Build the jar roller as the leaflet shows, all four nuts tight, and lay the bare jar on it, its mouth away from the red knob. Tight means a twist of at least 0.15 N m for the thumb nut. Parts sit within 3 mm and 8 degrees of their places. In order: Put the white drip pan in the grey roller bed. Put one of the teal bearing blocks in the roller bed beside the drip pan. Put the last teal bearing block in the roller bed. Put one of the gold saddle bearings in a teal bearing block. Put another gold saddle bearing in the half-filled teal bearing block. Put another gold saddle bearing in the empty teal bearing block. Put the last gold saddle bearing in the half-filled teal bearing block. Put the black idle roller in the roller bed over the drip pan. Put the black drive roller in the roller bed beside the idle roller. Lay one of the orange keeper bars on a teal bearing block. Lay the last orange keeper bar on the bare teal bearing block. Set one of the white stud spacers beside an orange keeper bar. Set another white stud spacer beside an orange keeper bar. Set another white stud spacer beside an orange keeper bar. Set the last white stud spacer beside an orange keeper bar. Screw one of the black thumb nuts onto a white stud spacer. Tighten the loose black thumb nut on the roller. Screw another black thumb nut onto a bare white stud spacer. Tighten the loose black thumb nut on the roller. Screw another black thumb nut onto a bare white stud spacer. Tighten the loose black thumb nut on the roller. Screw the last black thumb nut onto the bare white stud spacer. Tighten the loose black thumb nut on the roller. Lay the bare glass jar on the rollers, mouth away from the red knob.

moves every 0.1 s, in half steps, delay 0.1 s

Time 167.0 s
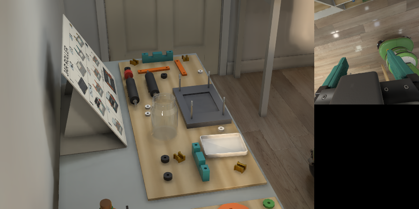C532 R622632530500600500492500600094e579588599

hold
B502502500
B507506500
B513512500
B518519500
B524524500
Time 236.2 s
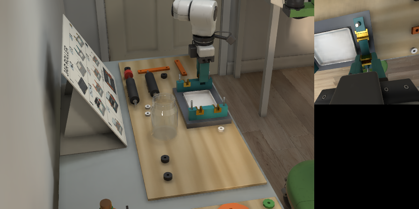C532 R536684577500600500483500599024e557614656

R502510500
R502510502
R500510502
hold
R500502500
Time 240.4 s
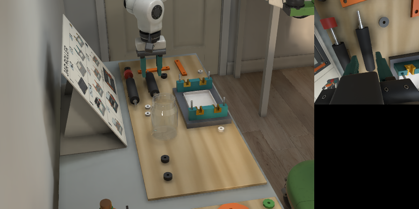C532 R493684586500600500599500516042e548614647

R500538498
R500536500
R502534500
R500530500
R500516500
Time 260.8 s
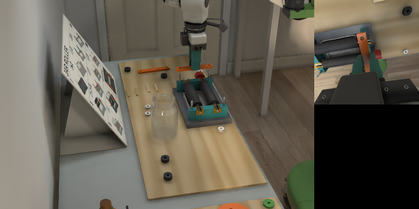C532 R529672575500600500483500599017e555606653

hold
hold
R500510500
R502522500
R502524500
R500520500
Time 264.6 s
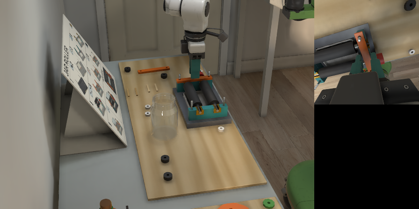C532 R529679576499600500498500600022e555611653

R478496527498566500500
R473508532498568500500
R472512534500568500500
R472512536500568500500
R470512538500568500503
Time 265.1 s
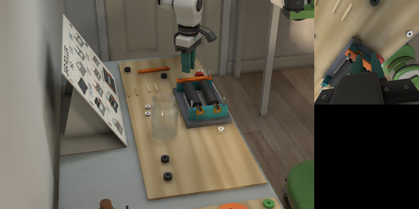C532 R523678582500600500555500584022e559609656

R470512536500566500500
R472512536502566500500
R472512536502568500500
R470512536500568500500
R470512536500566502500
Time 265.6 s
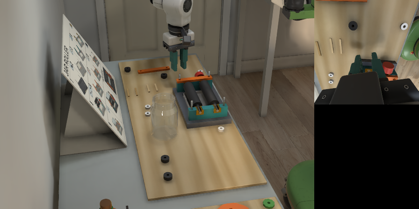C532 R516681592500600501593500537025e562610659

R472512536500566502500
R472512536500566500500
R472512536500568500500
R470510536500568500500
R470510536500566500503e505514505
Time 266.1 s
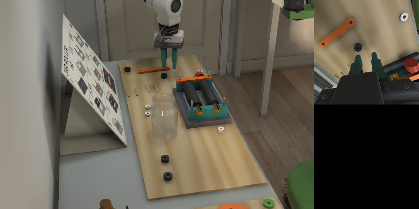C532 R508684602500600500597500477025e564612660

R470512536502566500500
R472512536502568500500
R472512536500568500500
R472512536500566502500
R472512534502564502500
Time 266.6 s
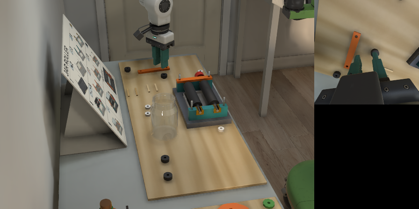C532 R500688611501600500566500425028e565615661

R475510531502558500500
R480508523500546500500
R485504516500532500500
R493502509500516500500
hold
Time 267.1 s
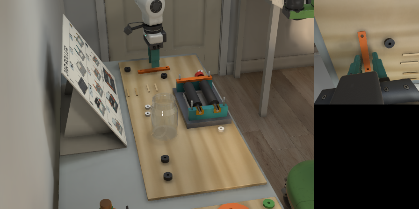C532 R495690618501600500525500403028e564616660

hold
hold
R500512502500500502500
R500526502
R502532502
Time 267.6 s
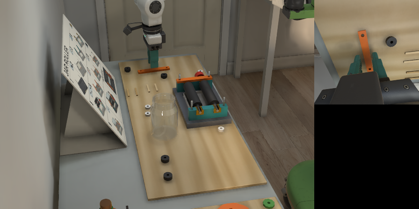C532 R494692619500600500523500403028e564617660

R500526500
R500514500
hold
hold
R500500500500500500481
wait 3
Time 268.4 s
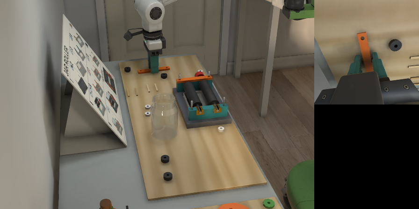C532 R494697619500600500523500403028e564620660

hold
hold
hold
hold
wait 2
R500478500500492500500
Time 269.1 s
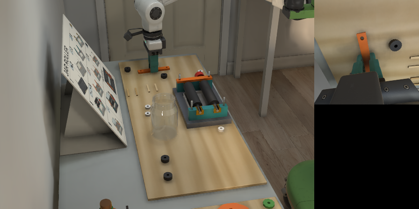C532 R494697619500600500523500403017e564620660

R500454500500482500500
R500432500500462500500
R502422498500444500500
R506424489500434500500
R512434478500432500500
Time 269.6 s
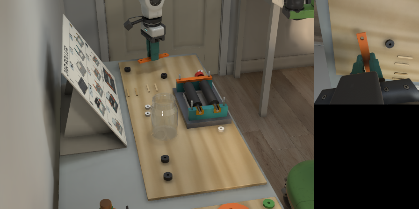C532 R494682619500600500552500415017e565613660

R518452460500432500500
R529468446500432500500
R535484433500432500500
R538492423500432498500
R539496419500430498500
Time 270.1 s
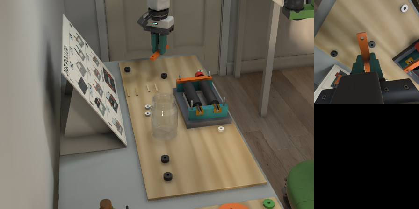C532 R501673606499600500592501461018e564607660

R539496419500430500500e473508482
R541496421500432500500
R541496421498432500500
R541494419498432500500
R541496419500432498500
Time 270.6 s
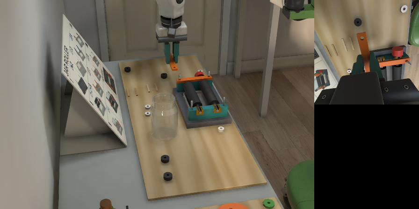C532 R511672585499600500597501523017e557608655

R541496419500432498500
R539496421500432500500
R541496421498432500500
R541496419500432500500
R541494419500432500500
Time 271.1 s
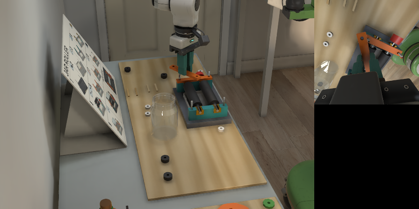C532 R522671564500600500566500575017e546608644

R539494419500432500500
R539496421498432498500
R541496421500432498500
R540496425500434500500
R535498431498440502500
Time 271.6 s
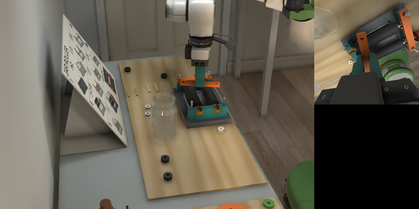C532 R532670543500600500509500600017e533608627

R524508451498458500500
R513518472500478500500
R506516489500492500500
hold
hold
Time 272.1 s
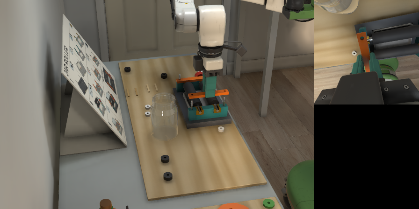C532 R537673534500600500483500598017e527610616

R500498502500500500500
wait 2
R500510500
R500518502
R500520502
R500520502
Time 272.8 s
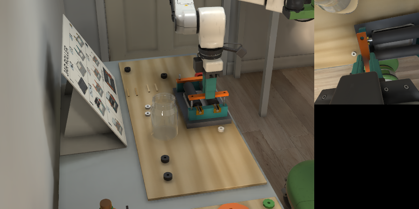C532 R536675534500600500483500598017e527611616

R500526500
R500532500
R500530500
R500526500
R500514500
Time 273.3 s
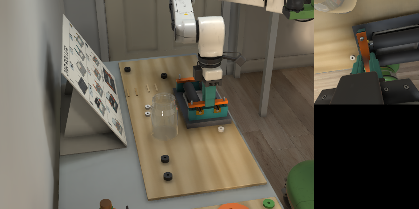C532 R536681534500600500483500598017e527615616

hold
hold
R500502500500500500510
R500502500500502500505
hold
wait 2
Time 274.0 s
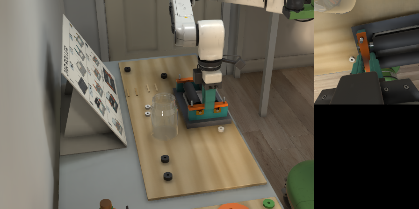C532 R536683534500600500483500599022e527616616

hold
hold
hold
R500476500
R505458497
R522468473
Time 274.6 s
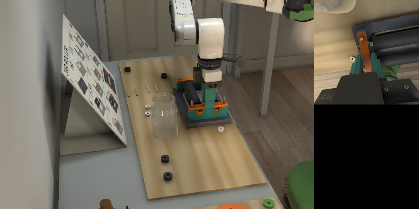C532 R536681534500600500483500599022e527615616

R541496448500498500503
R544530440
R536552453500500500500
R520556475
R507544491
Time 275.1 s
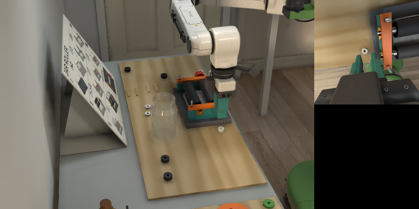C532 R545685523500600500483500599023e523616602

R502524498
R502508500
hold
hold
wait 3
R500514500
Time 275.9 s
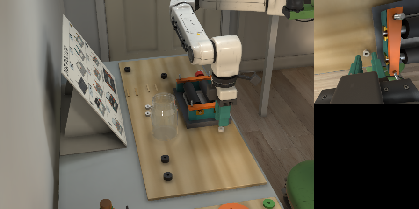C532 R546690522500600500483500599025e522619601

R498530498e501526496
R500534498
R500528500
R500516500
hold
